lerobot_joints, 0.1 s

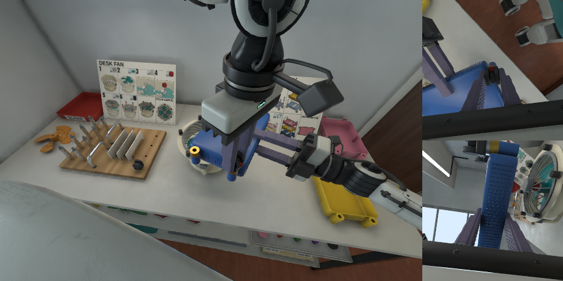R joints 58 44 -81 99 -7 32 -20, 458 48 276, 8 100 1, 0 1 -100, 44. L joints 142 19 -120 115 -46 67 141, 340 63 322, 1 1 -100, -93 37 0, 27. Torso joints 371. Base. Head 23 48. Camera 143 31 598, 62 26 -74, 39 -92 0
{"right_j1.pos": 58.3, "right_j2.pos": 43.7, "right_j3.pos": -81.3, "right_j4.pos": 98.6, "right_j5.pos": -7.1, "right_j6.pos": 31.6, "right_j7.pos": -20.1, "right_grip.pos": 35, "left_j1.pos": 142.2, "left_j2.pos": 18.9, "left_j3.pos": -120.1, "left_j4.pos": 114.8, "left_j5.pos": -46.1, "left_j6.pos": 67.3, "left_j7.pos": 141.1, "left_grip.pos": 21, "t1.pos": 371.1, "forward.pos": 0.0, "left.pos": 0.0, "turn_left.pos": 0.0, "pan.pos": 23.0, "tilt.pos": 48.0}

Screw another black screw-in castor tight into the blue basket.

{"right_j1.pos": 58.4, "right_j2.pos": 42.4, "right_j3.pos": -81.1, "right_j4.pos": 96.7, "right_j5.pos": -7.1, "right_j6.pos": 33.7, "right_j7.pos": -20.3, "right_grip.pos": 27, "left_j1.pos": 139.9, "left_j2.pos": 20.3, "left_j3.pos": -117.6, "left_j4.pos": 114.7, "left_j5.pos": -48.2, "left_j6.pos": 69.3, "left_j7.pos": 130.6, "left_grip.pos": 12, "t1.pos": 371.2, "forward.pos": 0.1, "left.pos": 0.0, "turn_left.pos": 0.0, "pan.pos": 22.9, "tilt.pos": 48.0}
